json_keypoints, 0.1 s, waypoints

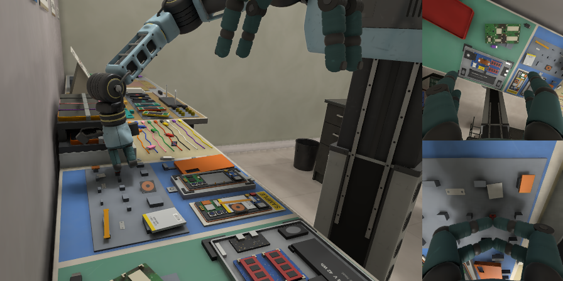R 372 -445 15, -16 6 -99, -34 -94 0, 0, tips 19 -7 111, 19 8 111, -19 7 109, -19 -6 110. L 449 22 350, 0 0 -100, 0 -100 0, 112, tips 19 66 131, 19 -66 131, -19 -66 131, -19 66 131. Base. Camera 726 201 356, -68 -66 -32, -71 70 7
{"right": {"points": [391.8, -451.8, 132.9, 375.7, -435.5, 14.7, 368.9, -454.3, 14.7], "thumb": [18.6, -7.4, 110.6], "index": [18.6, 8.2, 110.7], "middle": [-18.6, 6.8, 109.3], "ring": [-18.6, -6.5, 109.7]}, "left": {"points": [448.6, 22.1, 470.1, 448.6, -43.5, 350.0, 448.5, 88.2, 350.2], "thumb": [18.6, 66.1, 131.0], "index": [18.6, -66.1, 131.0], "middle": [-18.6, -66.1, 131.0], "ring": [-18.6, 66.2, 131.0]}, "base": [0.0, 0.0, 0.000]}

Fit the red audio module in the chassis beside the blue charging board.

{"right": {"points": [391.8, -451.7, 131.9, 375.5, -435.6, 13.7, 368.9, -454.5, 13.7], "thumb": [18.6, -3.4, 106.6], "index": [18.6, 2.2, 104.7], "middle": [-18.6, 2.8, 105.3], "ring": [-18.6, -2.5, 105.7]}, "left": {"points": [448.8, 21.7, 470.0, 448.9, -43.9, 349.9, 448.9, 87.8, 350.1]}, "base": [0.6, 0.1, 0.000]}
